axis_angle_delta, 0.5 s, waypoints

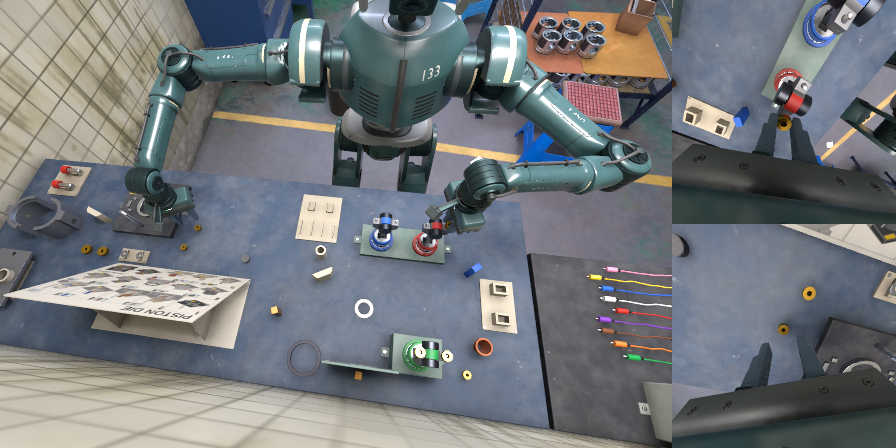R 365 -572 902, -1 -1 -100, 46 -89 0, 36. L 353 165 1000, -2 0 -100, -97 -26 1, 19. Base. Camera 692 -55 1697, -41 -8 -91, -12 99 -4

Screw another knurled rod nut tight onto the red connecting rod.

right position: 0.0 0.0 0.1; rotation: -0.45 -0.21 -0.87 0.5
left position: 0.0 0.0 -0.2; rotation: -0.02 0.00 -1.00 65.9; gripper: 1.6
base: 0.0 0.0 0.0
